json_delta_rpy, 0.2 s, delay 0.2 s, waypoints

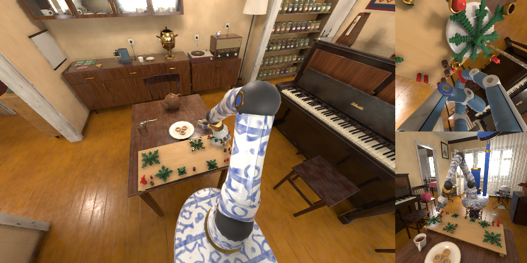R 474 -196 139, 10 -41 -91, 22 -88 42, 20, tips 0 29 102, 11 4 147, -12 4 147. Base. Head -18 47. Camera 16 126 778, 65 -21 -73, -31 -95 0

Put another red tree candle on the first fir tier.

{"arm": {"position": {"x": 0.0, "y": 0.0, "z": -16.0}, "rotation": {"roll": -0.2, "pitch": -0.4, "yaw": 0.3}, "grip": 0.04, "thumb": {"thumb_x": 0.0, "thumb_y": -1.1, "thumb_z": -0.3}, "index": {"index_x": -11.3, "index_y": -1.6, "index_z": -5.1}, "middle": {"middle_x": 12.3, "middle_y": -2.2, "middle_z": -5.2}}, "base": {"forward": 0.3, "left": -0.1, "turn_left": -0.1}}
